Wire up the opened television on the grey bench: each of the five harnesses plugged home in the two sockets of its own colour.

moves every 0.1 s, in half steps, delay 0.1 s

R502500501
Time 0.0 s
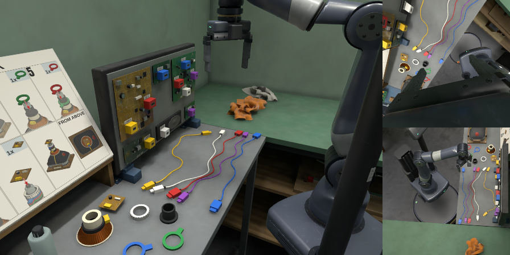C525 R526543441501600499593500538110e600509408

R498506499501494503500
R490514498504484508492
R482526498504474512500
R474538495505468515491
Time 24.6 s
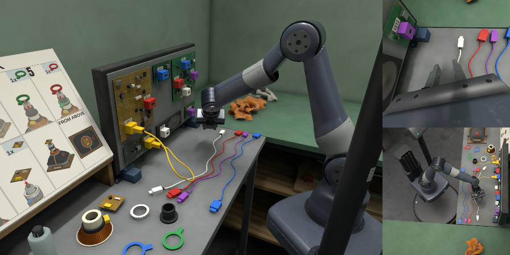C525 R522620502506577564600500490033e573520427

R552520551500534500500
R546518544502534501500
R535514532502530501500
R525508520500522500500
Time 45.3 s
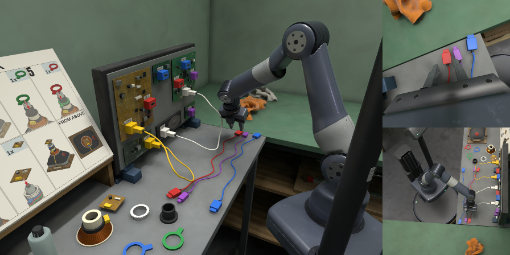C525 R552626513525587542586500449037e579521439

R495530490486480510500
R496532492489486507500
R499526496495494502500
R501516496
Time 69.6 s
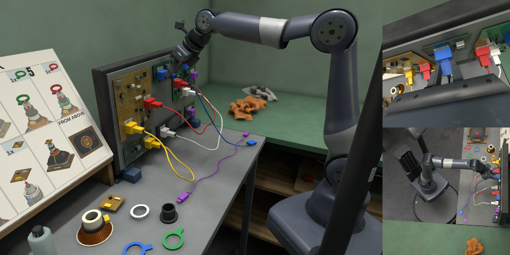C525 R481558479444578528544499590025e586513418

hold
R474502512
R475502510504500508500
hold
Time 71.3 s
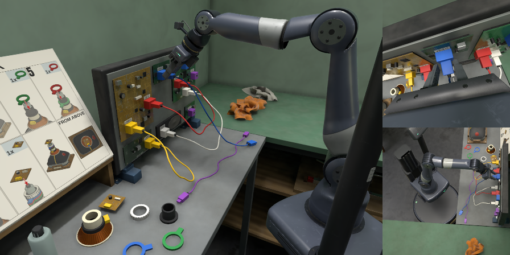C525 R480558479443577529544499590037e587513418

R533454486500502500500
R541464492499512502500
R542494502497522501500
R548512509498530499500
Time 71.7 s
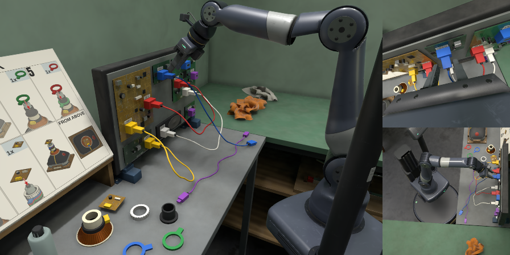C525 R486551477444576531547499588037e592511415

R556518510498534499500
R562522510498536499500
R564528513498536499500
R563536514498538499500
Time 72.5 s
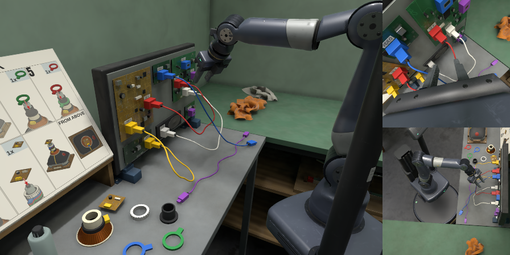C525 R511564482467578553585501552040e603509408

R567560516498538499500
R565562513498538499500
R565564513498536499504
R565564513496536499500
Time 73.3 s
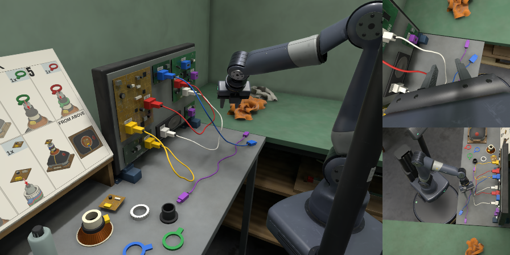C525 R539592488500580560600501499045e602509409

R549562507497536501500
R547564506498536499500
R549566507498536499500
R551570506497536501500
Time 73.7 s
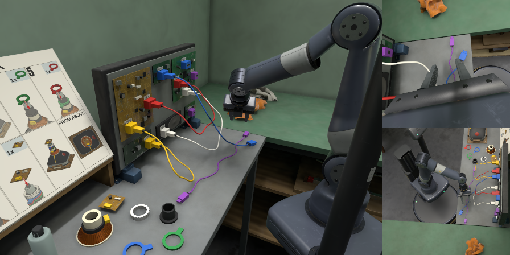C525 R550606490516581556596501471045e596510414

R552572504497536501500
R545564504498530499500
R537550503500524500500
R522530499500514500500
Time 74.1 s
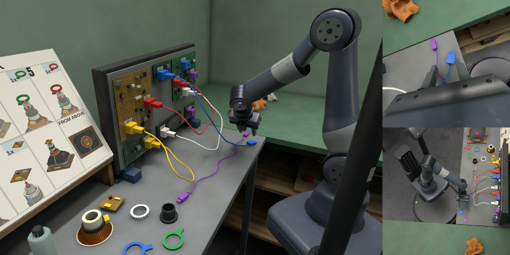C525 R560621491530582549585500448045e588513422

hold
R502498501
hold
R504502501499500502500
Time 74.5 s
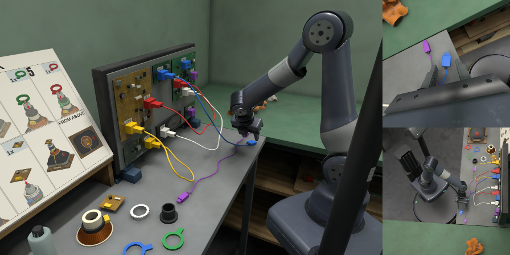C525 R563625491533582547582500443045e586514424

R507516509492502505500
R512532519485502507500
R512534519487502506500
R510528512494502504500
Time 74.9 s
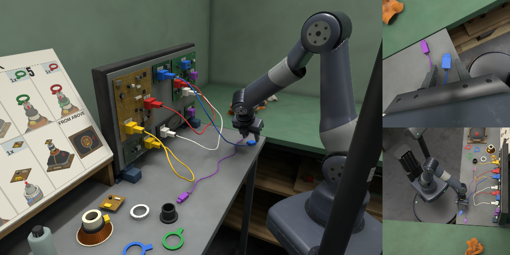C525 R564627492531585543581500442045e586515428

R506520506
R505514504
hold
hold
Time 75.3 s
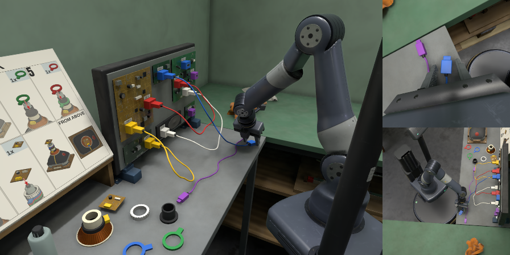C525 R566633495530587539581499441045e585517432

R503498499500500500460
R502500501500500500460
R502500501500500500460
hold
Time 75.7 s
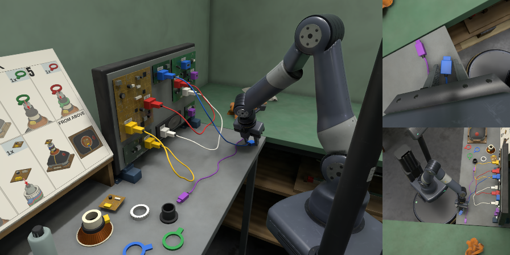C525 R566634495530587539581499441032e584517432

hold
hold
hold
hold
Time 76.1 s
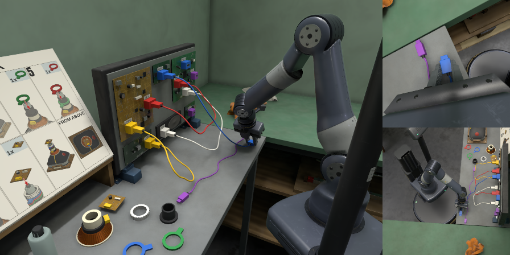C525 R566634495530587539581499441025e584517432

R488480504500488500500
R476460508502476501500
R466446511504470501500
R460440515504466501500
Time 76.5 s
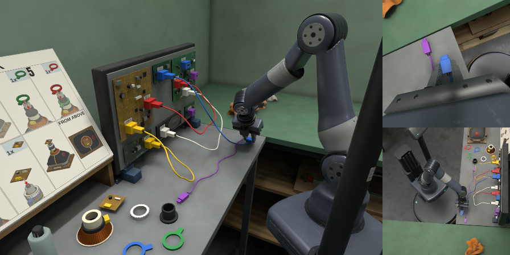C525 R563629496526587542586499448025e586515429

R460438517502464501500
R460438517502464501500
R460440515504462501500
R460442515504464501500
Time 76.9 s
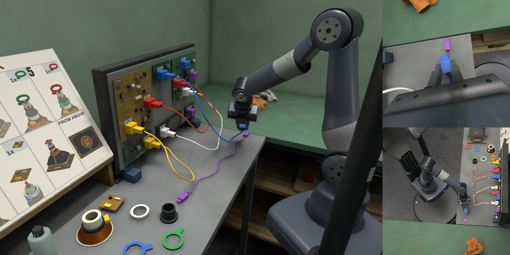C525 R555618499515586548595501469025e592512423

R458440515504464501500
R461444513504464501500
R461446513504462501500
R461446513504462501500
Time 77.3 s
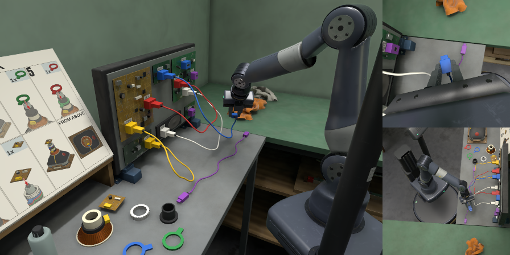C525 R546605503500585552600502497025e596511418

R459448513502464501500
R459446513504464501500
R460448511504464499500
R458444510504462499500
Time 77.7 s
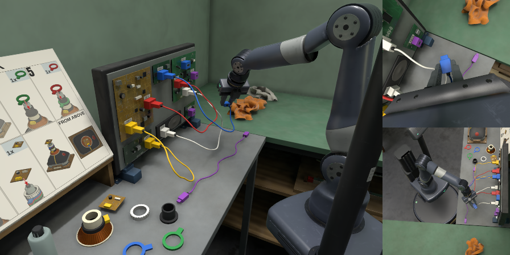C525 R535593506483584552596503528025e598510417

R455444511504464501500
R455442513504462501500
R455442511504462501500
R454442511504462501500
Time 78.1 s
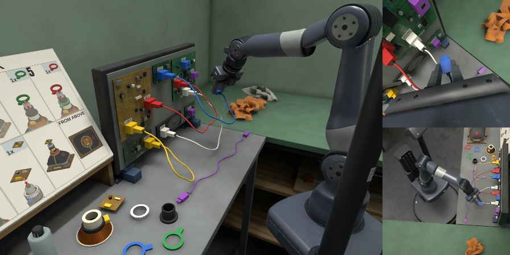C525 R525580509469582547585502553025e597510418

R455444511504464501500
R455444513504464501500
R457446512504464501500
R461448509504464501500
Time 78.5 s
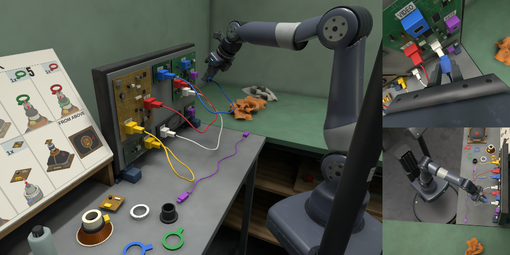C525 R515568511456581538566501575025e594512423

R468456507502470501500
R475468506502476501500
R488484504502486501500
R497494501
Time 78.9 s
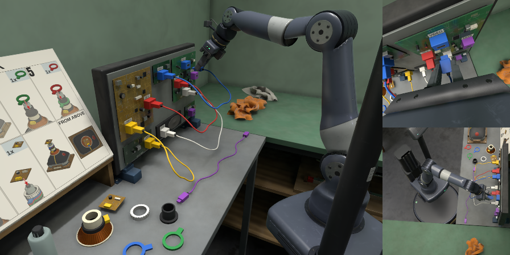C525 R507559513447580528548500588025e590514429

R503498499
hold
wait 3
R494494506
R487490512
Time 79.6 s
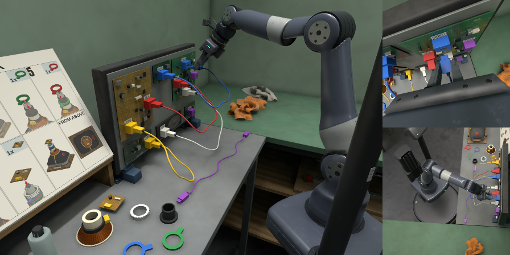C525 R507558514447580528546500589025e590515430

R485494512
R486496508
R482498508
R477498511501500503500
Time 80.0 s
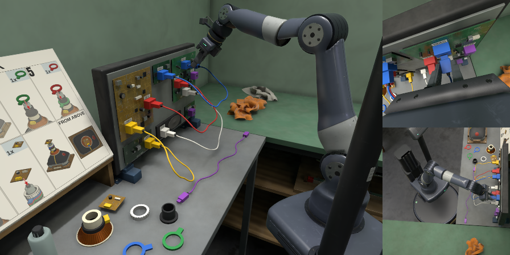C525 R503557516447580528546500589025e587516433

R472500513502500505500
R467502514504500508500
R470502512
hold
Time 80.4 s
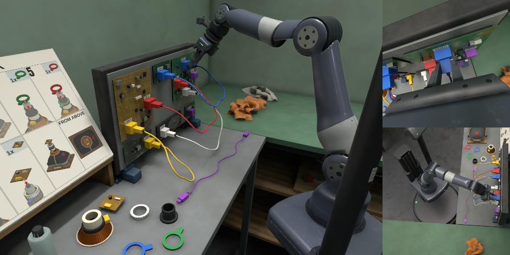C525 R501557517447580527546500589025e584518435

hold
R490500505502502505500
R502500501501502503500
R505498498
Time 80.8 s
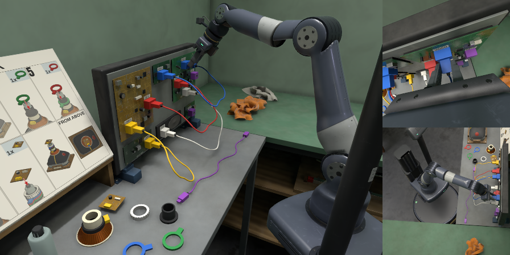C525 R501557517447580527546500589025e584518435

hold
R503498499500500500500
hold
hold
hold
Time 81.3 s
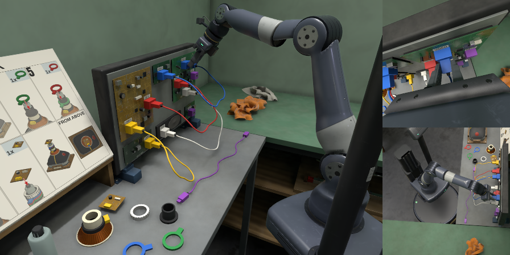C525 R501557517447580528546500589025e585518435

hold
R505498498
R507498498
hold
hold
R503498499500500500500
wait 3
R504498499500500500512
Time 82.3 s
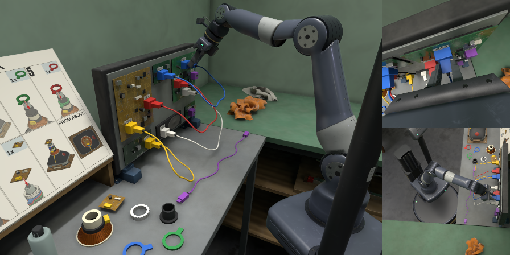C525 R501557517447580528546500589025e585518435

hold
hold
hold
R508488495
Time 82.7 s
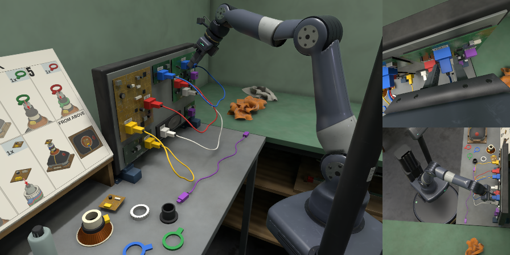C525 R501557517447580528546500589037e585518435

R524464487
R542456485500506500500
R552480491500516500500
R558508498500524500500
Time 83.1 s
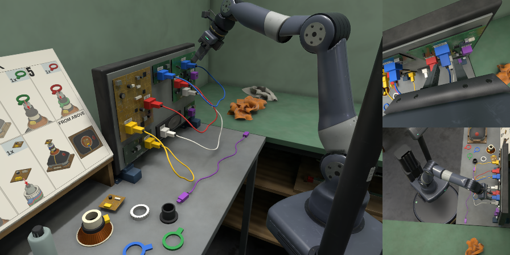C525 R506551515447580528547500588037e588516432

R568524501500532500500
R572532501500536500500
R570540500498536499500
R566550501497536501500
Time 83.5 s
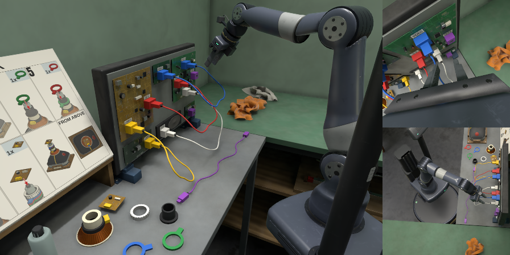C525 R519556515455580540566500576037e596512423

R561558501499538502500
R559566500500538500500
R556570499500536500500
R556576499498538499500
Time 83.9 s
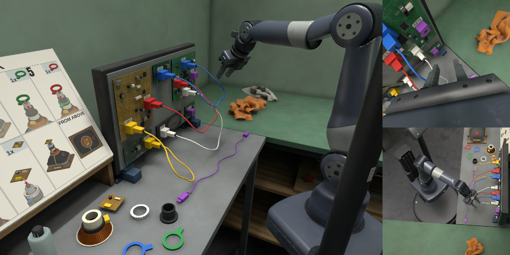C525 R534570515469580551586501551037e600510417

R555576496498538499500
R551580495500536500500
R551584495500536500500
R546582496498538499500
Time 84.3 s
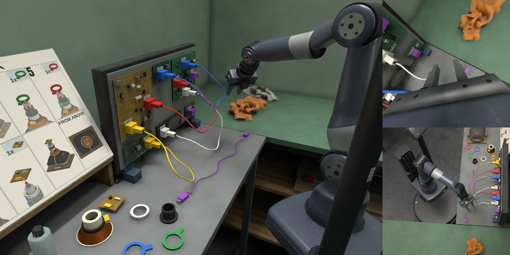C525 R545586515482580557596501529037e601510416

R540578495498538499500
R536574494497538501500
R535572491497538501500
R531572490498538499500
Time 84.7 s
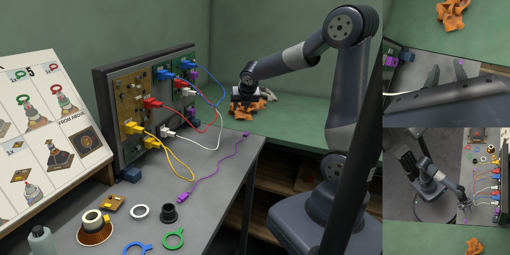C525 R554605513501581558600501498037e597511421

R529570491498538499500
R529570491497536501500
R525560494499530502500
R519544494500520500500
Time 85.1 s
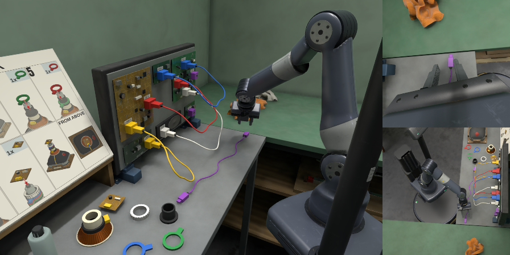C525 R561620512516582555596500471037e590514429

R510524495500510500500
hold
hold
hold
hold
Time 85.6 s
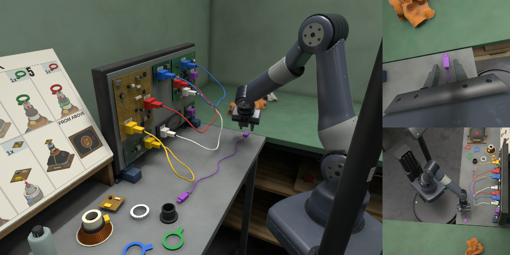C525 R562625511520582554594500465037e587516432

R500498500
R497498501
hold
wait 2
R505520508
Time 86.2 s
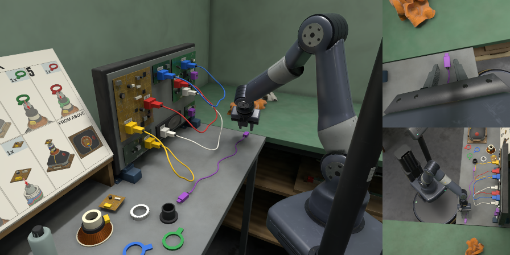C525 R562625511520582554594500465037e587516432

R509540516500498500500
R508540518
R507528515
R505520510
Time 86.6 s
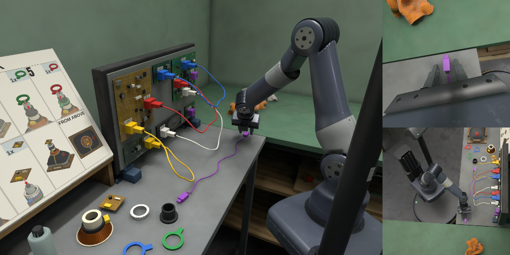C525 R563631514520582554594500466037e585519437

R502512505
hold
R502500501
R502498501500500500463
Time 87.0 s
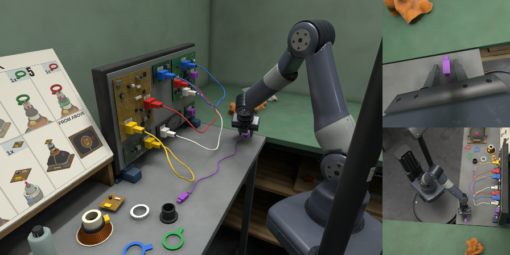C525 R563634516520582554594500465037e583520440

hold
hold
hold
hold
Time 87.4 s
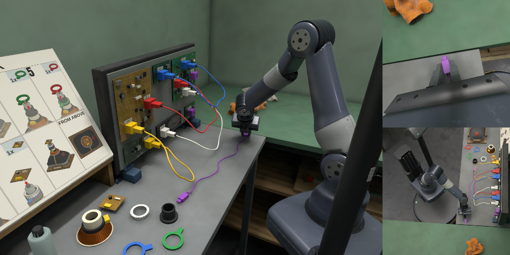C525 R563634516520582554594500466018e583520440

hold
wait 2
R505480508500490500500
R510462519500478500500
R518456526500470500500
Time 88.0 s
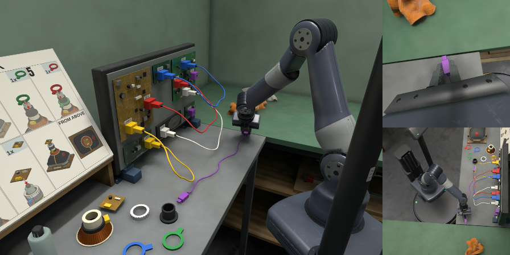C525 R564631517517582555596500470018e585520439

R523460532500466500500
R524466534500464500500
R525470537500464500500
R527474537501464498500
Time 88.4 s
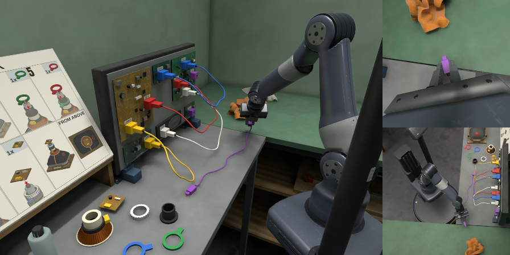C525 R568624524502582557600500496018e593516436

R524478539501462498500
R517482534501462498500
R512484532502464501500
R502484529502464501500
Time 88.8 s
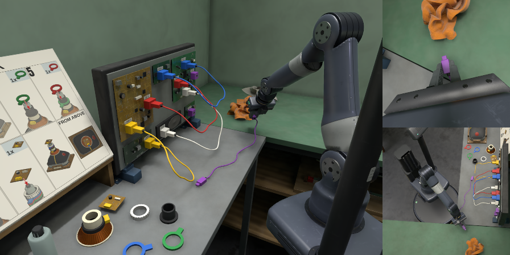C525 R573619532487582556597500523018e599516437

R493484525501462498500
R482486519501462498500
R472488518500462500500
R458490510500462500500
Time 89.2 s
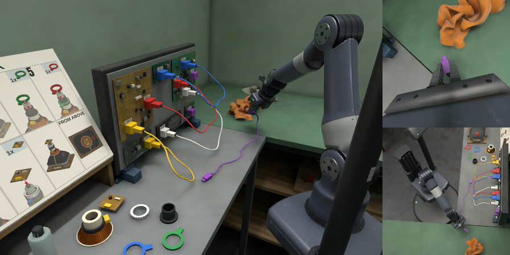C525 R570616538472582550587500549018e601517441

R445490505500462500500
R429492497502464501500
R414496490502464501500
R404498482500468500500
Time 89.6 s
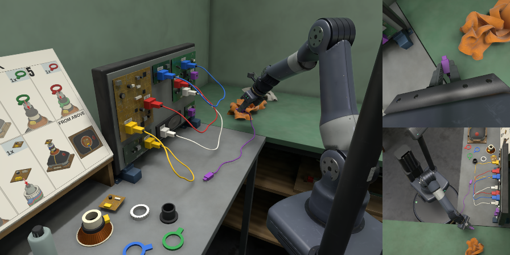C525 R559615539460582542573500569018e599519446

R396498477500472500500
R397498473500476500500
R398502469500478500500
R398502465499482502500
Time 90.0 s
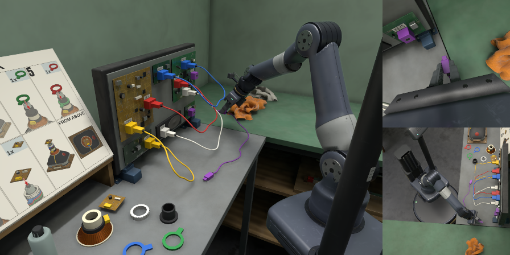C525 R534615534452582532554499584018e592522448

R401502462499486502500
R421502465502490501500
R443502469500494500500
R469500480499498502500
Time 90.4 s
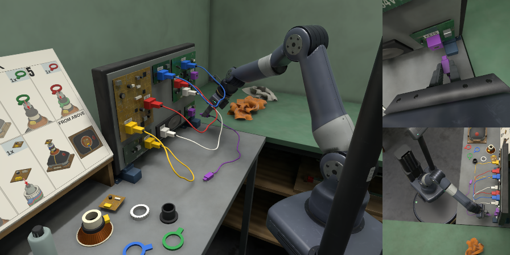C525 R515616526449582527546499589018e584524448

hold
hold
hold
hold
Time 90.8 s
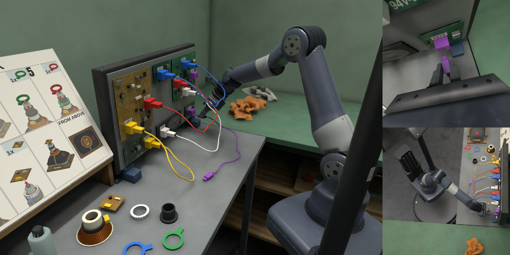C525 R512616525449582526546500589018e582525447

hold
R495492509
R488488515
R487492512
R486496508
R480498508
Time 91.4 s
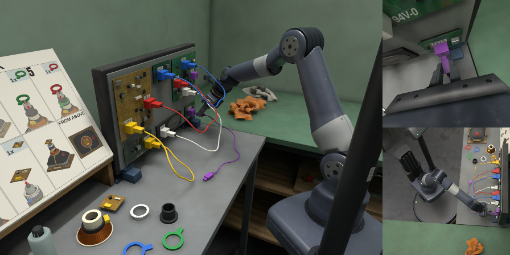C525 R510615527449582526546500589018e581526449

R475500510
R469502514502500505500
R465504515504500508500
R467504516
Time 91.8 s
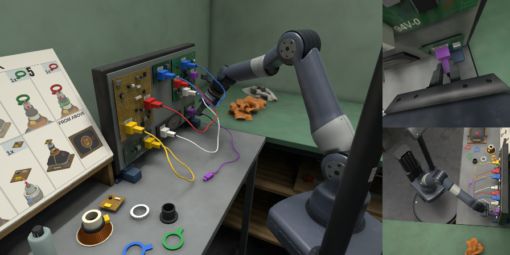C525 R508614528449582526545500589018e579528450

hold
hold
R489502507503500503500
R502500501502500501500
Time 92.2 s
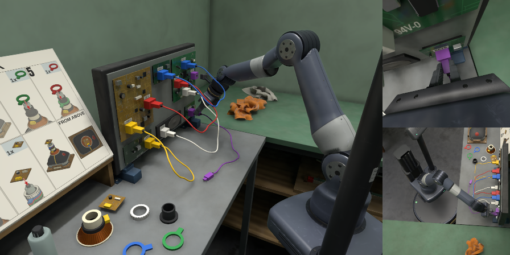C525 R507614529448582526545501589018e578528451

R504500499
R503500499
R501500498500500500500
hold
